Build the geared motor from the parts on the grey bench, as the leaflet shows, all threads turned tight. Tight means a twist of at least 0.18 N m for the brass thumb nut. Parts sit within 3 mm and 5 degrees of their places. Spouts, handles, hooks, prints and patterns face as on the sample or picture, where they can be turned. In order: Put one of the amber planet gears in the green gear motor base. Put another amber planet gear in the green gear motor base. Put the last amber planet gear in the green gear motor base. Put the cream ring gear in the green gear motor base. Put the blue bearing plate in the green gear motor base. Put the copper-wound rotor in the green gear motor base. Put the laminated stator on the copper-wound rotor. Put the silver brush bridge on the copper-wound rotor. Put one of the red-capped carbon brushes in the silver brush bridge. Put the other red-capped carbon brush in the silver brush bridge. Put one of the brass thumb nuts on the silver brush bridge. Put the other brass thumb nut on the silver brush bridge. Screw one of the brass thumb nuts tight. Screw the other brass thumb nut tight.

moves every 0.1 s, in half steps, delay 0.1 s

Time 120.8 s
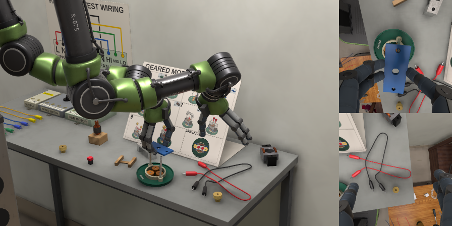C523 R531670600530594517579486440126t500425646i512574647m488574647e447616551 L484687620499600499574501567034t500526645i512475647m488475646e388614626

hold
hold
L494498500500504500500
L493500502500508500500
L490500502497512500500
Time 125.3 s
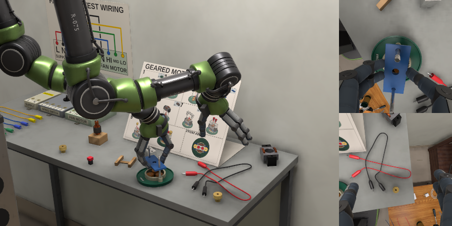C523 R531670600530594517579486440126t500425646i512574647m488574647e447616551 L480701622496600500590503543034t500526645i512475647m488475646e387614627

L497526500
L497520500
hold
hold
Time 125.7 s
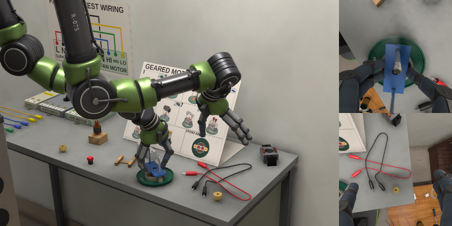C523 R531670600530594517579486440126t500425646i512574647m488574647e447616551 L480706622496600500590503543034t500526645i512475647m488475646e389614627

hold
Lt500486496i500514495m500512496
hold
hold
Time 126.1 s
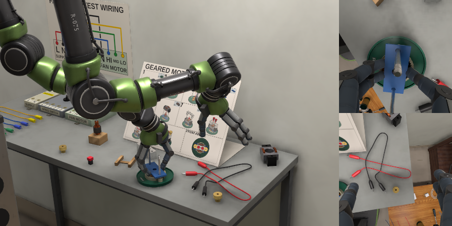C523 R531670600530594517579486440126t500425646i512574647m488574647e447616551 L480706622496600500590503543034t500526645i512475647m488475646e389614627

Lt500493498i500507498m500506498
Lt500499500i500500501m500500501
Lt500502500i500499500m500499500
Lt500503500i500498500m500498500
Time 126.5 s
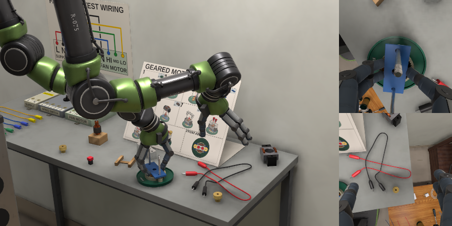C523 R531670600530594517579486440126t500425646i512574647m488574647e447616551 L480706622496600500590503543035t500526645i512474647m488474647e389614627

Lt500505500i500497500m500497500
Li500496500m500496500
Lt500506501i500496500
Lt500507501i500496500
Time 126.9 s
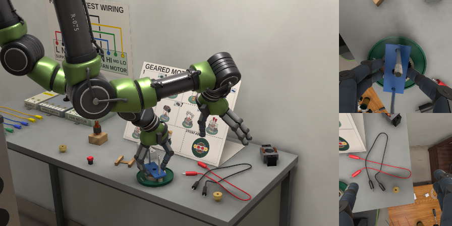C523 R531670600530594517579486440126t500425646i512574647m488574647e447616551 L480706622496600500590503543038t500527644i512472647m488471647e389614627

Lt500507501
Lt500508501i500499500
Lt500509501i500501500
Lt500509501
Lt500510501
hold
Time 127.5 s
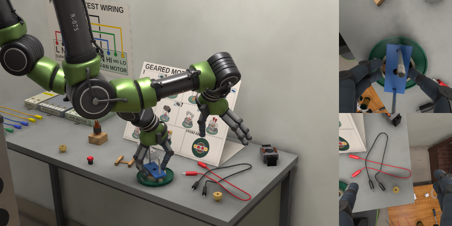C523 R531670600530594517579486440126t500425646i512574647m488574647e447616551 L480707622496600500590503543043t500529644i512469647m488469647e389614627

L501496501t500510502
L501488501t500510502
L501472501t500510502
L501450501
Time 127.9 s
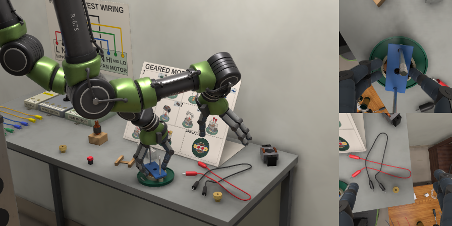C523 R531670600530594517579486440126t500425646i512574647m488574647e447616551 L480706622496600500590503543049t500535646i512469647m488469647e389614627

L500424500t500497500i500499500
L497404500t500494499
L496402499t500494499
L496416499
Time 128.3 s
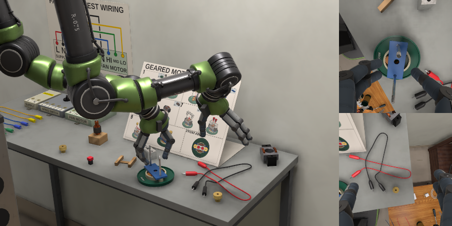C523 R531670600529594517579486440126t500425646i512574647m488574647e447616551 L480695622497600500590503543048t500535646i512469647m488469647e385615628

L496440499t500498500
hold
hold
hold
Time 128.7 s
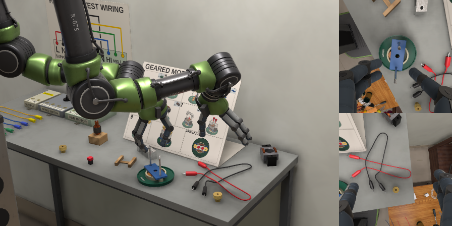C523 R531670600530594517579486440126t500425646i512574647m488574647e447616551 L480686622497600500590503543046t500532645i512469647m488469647e382615628

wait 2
L495496503498496496500t500495500i500505500m500505500
L491494510499492489500
L480488522497480479500t500495500i500505500m500505500
L468484536498470469500t500497499i500503499
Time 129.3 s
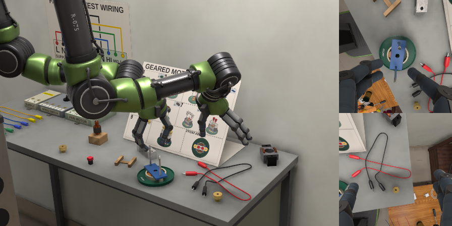C523 R531670600530594517579486440126t500425646i512574647m488574647e447616551 L480685622498600500590502544040t500529646i512472647m488472647e381615628

L452480554498456460500t500492498i500506499m500506499
L438478570496444456500t500499500i500501500m500501500
L423476590493434459500t500501501
L413476605492428464500
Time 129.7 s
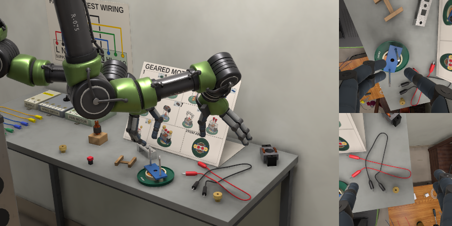C523 R531670600529594517579486440126t500425646i512574647m488574647e447616551 L475683629516599500578488561029t500523644i512476646m488477646e367617631

L407480618491424474500
L401486624492422482500m500499500
L399492630492422491500
L398496631491422498500
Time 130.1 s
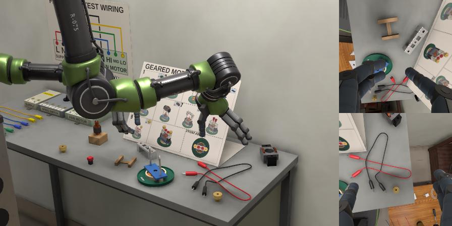C523 R531670600530594517579486440126t500425646i512574647m488574647e447616551 L463679644531595503551481584033t500526646i512475647m488476646e351615631

L399502630492422503500
L400508628491422508500
L406512622488422513500
L412516615484424518500
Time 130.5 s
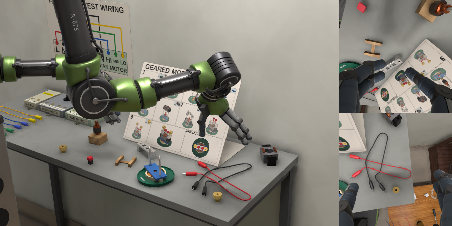C523 R531670600530594517579486440126t500425646i512574647m488574647e447616551 L446679667529595512508486599034t500526646i512475647m488475646e345614627

L424520601480430522500
L435522589476436527500
L448520571476446527500
L459518555475454526500
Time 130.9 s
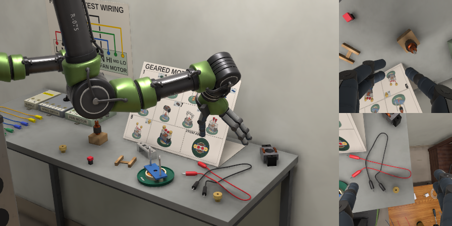C523 R531670600530594517579486440126t500425646i512574647m488574647e447616551 L433682683515598511471494595034t500526646i512475647m488475646e353616625

L471514539480466520500
L483508525487478515500
L491504513492488509500
hold
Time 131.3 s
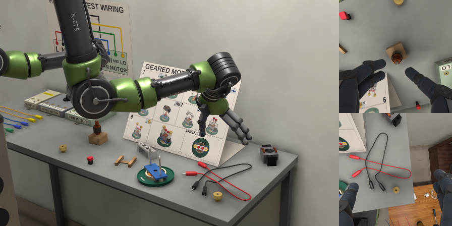C523 R531670600530594517579486440126t500425646i512574647m488574647e447616551 L428685691502600501452500588034t500526646i512475647m488475646e363617629

hold
hold
hold
hold
hold
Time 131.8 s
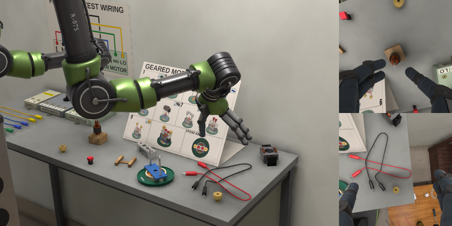C523 R531670600530594517579486440126t500425646i512574647m488574647e447616551 L428685691500600500450500586034t500526646i512475647m488475646e364617630

L499500499
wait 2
L499504499
L499510499
L499520499
L499528499
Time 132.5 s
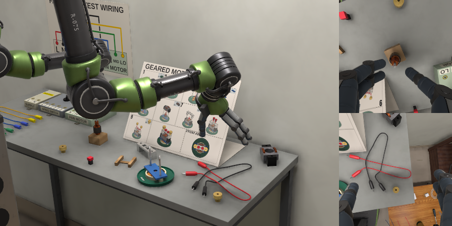C523 R531670600530594517579486440126t500425646i512574647m488574647e447616551 L428686691500600500450500586034t500526646i512475647m488475646e365617630

L499536499
L499540499
L499542499
L499542499
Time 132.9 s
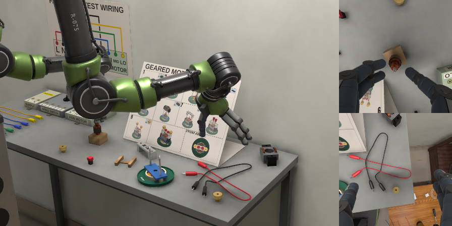C523 R531670600530594517579486440126t500425646i512574647m488574647e447616551 L428692691500600500450500586034t500526646i512475647m488475646e365617631

L499540499
L497536500
L497530500
L497524500
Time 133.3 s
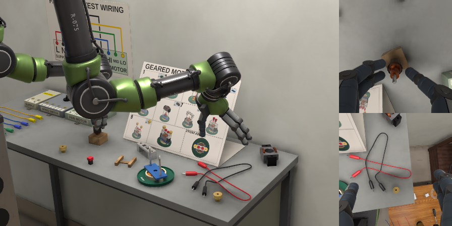C523 R531670600530594517579486440126t500425646i512574647m488574647e447616551 L428698691500600500450500586034t500526646i512475647m488475646e367617632

L499518499
L499512499
hold
hold
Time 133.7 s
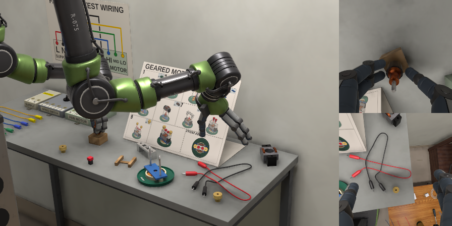C523 R531670600530594517579486440126t500425646i512574647m488574647e447616551 L428701691500600500450500586034t500526646i512475647m488475646e368617632

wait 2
Lt500495500i500505500m500505500
hold
Lt500494500i500505500
Lt500494500i500505500m500505500
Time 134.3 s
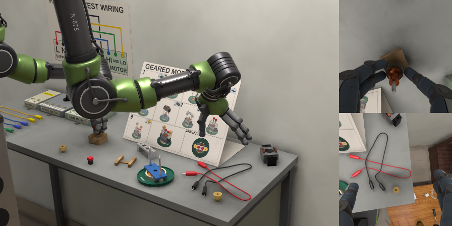C523 R531670600530594517579486440126t500425646i512574647m488574647e447616551 L428701691500600500450500586030t500524646i512477647m488477646e368617632

Lt500495500i500505500m500505500
Lt500500499i500501500m500505500
Lt500496498i500502499m500502499
Lt500492497i500505498m500503498
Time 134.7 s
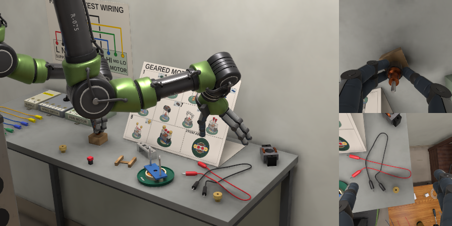C523 R531670600530594517579486440126t500425646i512574647m488574647e447616551 L428701691500600500450500586022t500520646i512481647m488482647e368617632

hold
Lt500493498
Lt500494498m500504498
Lm500505499
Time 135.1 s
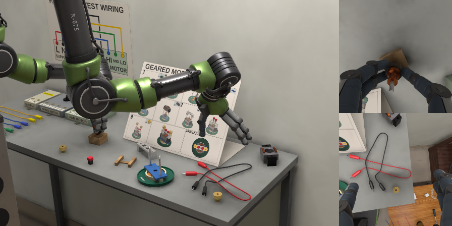C523 R531670600530594517579486440126t500425646i512574647m488574647e447616551 L428701691500600500450500586020t500518645i512481647m488481646e368617632

Li500506498
L499492499
L499484499
L499470499t500493498
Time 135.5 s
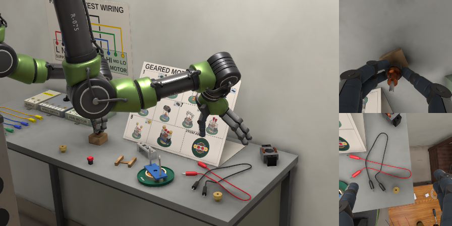C523 R531670600530594517579486440126t500425646i512574647m488574647e447616551 L428701691500600500450500586020t500518645i512481647m488481646e368617632

L501454499m500505498
L510444495504502498500
L524440491508506494500i500507498m500506498
L548448481515514484500t500492497
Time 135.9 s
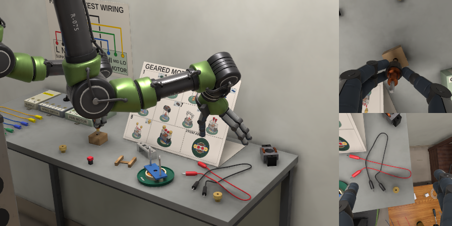C523 R531670600530594517579486440126t500425646i512574647m488574647e447616551 L429694691501600501450500587020t500518645i512481647m488481646e366617631

L575456470518520476500
L599462454521528470500
L615464439522534469500
L624466426519538469500
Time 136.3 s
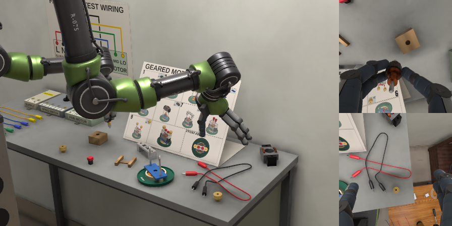C523 R531670600530594517579486440126t500425646i512574647m488574647e447616551 L440688687513599509459496591020t500518645i512481647m488481646e364617630

L628468413517540472500
L626470403511540478500
L619476392507542483500
L612480383504544490500
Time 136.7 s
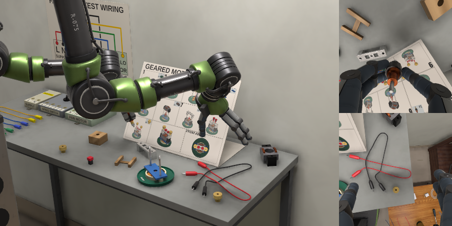C523 R531670600530594517579486440126t500425646i512574647m488574647e447616551 L460683674528595514479492597020t500518645i512481647m488481646e364617631

L604486373501546493500
L591492364500546500500
L578498358499548507500
L559504355497548519500
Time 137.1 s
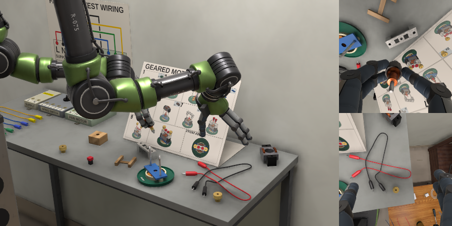C523 R531670600530594517579486440126t500425646i512574647m488574647e447616551 L477681654534594508502491600020t500518645i512481647m488481646e371616631

L541510357495548530500
L519514370494546540500
L501518387494542546500
L490526411496534544500
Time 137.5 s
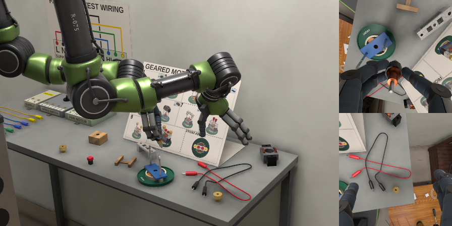C523 R531670600530594517579486440126t500425646i512574647m488574647e447616551 L483683633519598500528495596020t500518645i512481647m488481646e382615629

L485532436495526539500
L488538463497516527500
L490540481
L495536493
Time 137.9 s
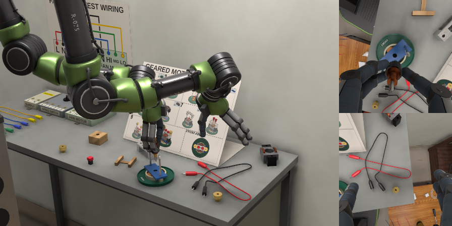C523 R531670600530594517579486440126t500425646i512574647m488574647e447616551 L481688623499600497540503591020t500518645i512481647m488481646e391613626

L497526497499502501500
L497514500
L497506500
hold
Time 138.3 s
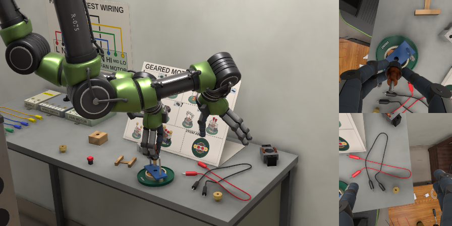C523 R531670600530594517579486440126t500425646i512574647m488574647e447616551 L481693622497600496542504591020t500518645i512481647m488481646e394612625

Lt500493498i500508497
hold
hold
hold
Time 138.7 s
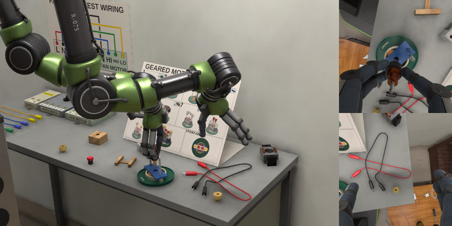C523 R531670600530594517579486440126t500425646i512574647m488574647e447616551 L481693622498600496542505591020t500518645i512481646m488481646e393612625

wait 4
L497502503500500497500
L497504503501500496500
L497508503
L499510501
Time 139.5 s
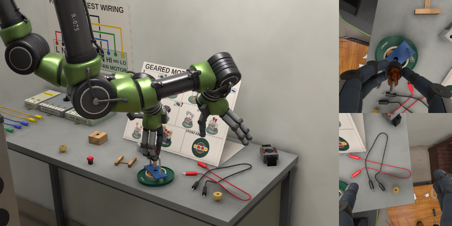C523 R531670600530594517579486440126t500425646i512574647m488574647e447616551 L481693623499600496542504591020t500518645i512481646m488481646e393612625

L497514500
L497514500
L497514500
L499512501
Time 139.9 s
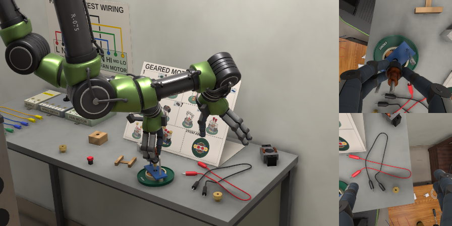C523 R531670600530594517579486440126t500425646i512574647m488574647e447616551 L481695623499600497542503591020t500518645i512481646m488481646e393612625

L497512500
L497512500
L497512500
L497514500
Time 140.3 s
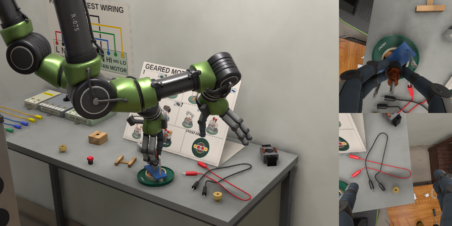C523 R531670600530594517579486440126t500425646i512574647m488574647e447616551 L481698623499600497542503591020t500518645i512481646m488481646e394612625

L497514500
L497514500
L497512500
L497510500
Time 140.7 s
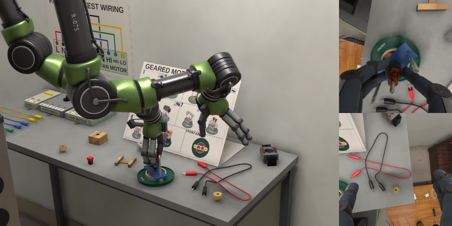C523 R531670600530594517579486440126t500425646i512574647m488574647e447616551 L481700623499600497542503591020t500518645i512481646m488481646e395612625

hold
hold
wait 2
R496498496500504500500t500508500i500492500m500492500 Lt500496499i500504499m500503499
R495498488503510500500t500512500i500488500m500488500 Lt500501500i500501500m500501500
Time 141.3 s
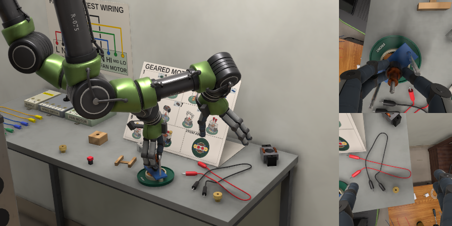C523 R531670600530594517579486440126t500425646i512574647m488574647e447616551 L481701623499600497542503591020t500518645i512481646m488481646e396611625

R491498474506522502500t500511500i500489500m500489500 Lt500502500i500498500m500498500
R486496458507532504500t500510499i500490499m500490499 L497500500t500503500i500497500m500497500
R481496437509544505500t500508501i500494501m500494501 Lt500503500i500496500m500496500
R475496422512552505500t500501500i500499500m500499500 Lt500502500
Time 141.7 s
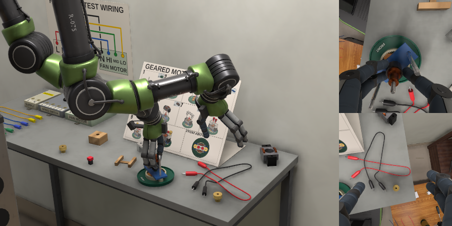C523 R531670597530594516573488433105t500438646i512560647m488560647e444616550 L481701623499600497542503591024t500521645i512479646m488480646e396611625

R473498412512556505500t500508501i500494501m500494501 L497492500t500502500i500499500m500499500
R475498411512556505500t500520500i500484500m500484500 L497484500t500502500
R477498421510552504500t500503500i500499500m500499500 L497468500
R480498435510546504500t500494499i500504499m500504499 L497450500
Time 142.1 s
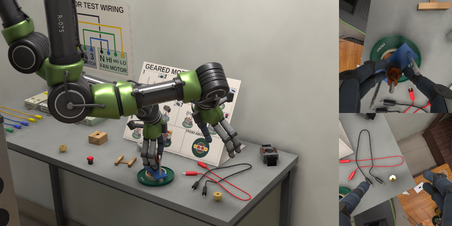C523 R527670584531594513552495415087t500448647i512552648m488552648e434616547 L481701623499600497542503591029t500523646i512477646m488477646e396612625

R484498454507536501500 L497426500
R490498469504526501500i500504499m500504499 L497408500
L497400500501500493500m500499500
L497400500501500487500
